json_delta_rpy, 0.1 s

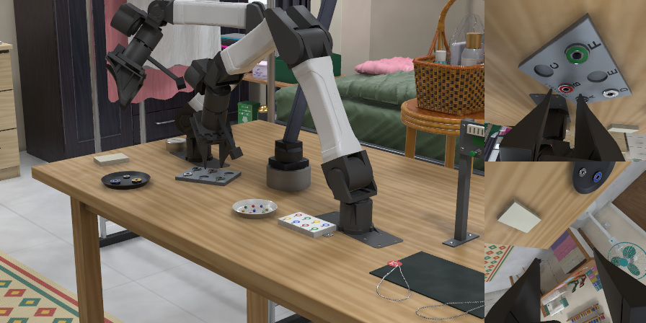R 231 -354 156, 67 3 -74, 37 85 37, 75. L 104 -156 30, -13 -47 -87, 96 -28 1, 36. Camera 1032 1407 559, -52 -81 -28, -84 55 -1

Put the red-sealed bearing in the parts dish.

{"left": {"position": {"x": 1.8, "y": -2.0, "z": -1.5}, "rotation": {"roll": -0.4, "pitch": 0.1, "yaw": 0.2}}}
